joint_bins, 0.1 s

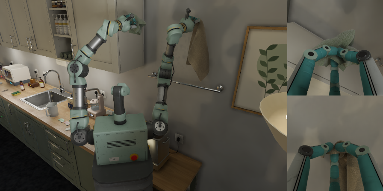R joints 130 14 0 72 111 108 -99, 363 -509 1186, 63 -74 23, -44 -58 -69, 6, tips 0 -13 145, 9 4 142, -10 4 143. L joints 155 4 -75 52 -106 61 -97, 412 -123 1183, 76 -64 10, -53 -71 -47, 5, tips 0 10 144, 8 3 142, -11 -8 144. Torso joints 511. Camera -876 -7 1241, 91 -12 -40, -14 -99 -1

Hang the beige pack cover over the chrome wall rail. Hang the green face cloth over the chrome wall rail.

130 129 134 117 137 117 141 16 128 128 128 128 128 128 128 128 128 128 128 128 128 128 128 128 18 128 128 128 128 128 128 128 128 128 128
